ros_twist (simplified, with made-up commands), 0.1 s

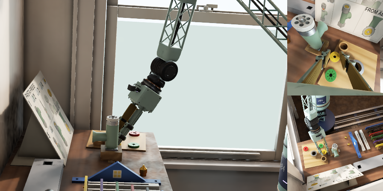R 790 -157 48, 53 13 -84, 24 -97 0, 45. Camera 887 1665 674, -10 -97 -24, -99 9 7

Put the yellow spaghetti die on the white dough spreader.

twist: {linear: {x: 0.002, y: 0.001, z: 0.200}, angular: {x: 0.03, y: 0.00, z: 0.24}}
gripper: {position: 0.035}
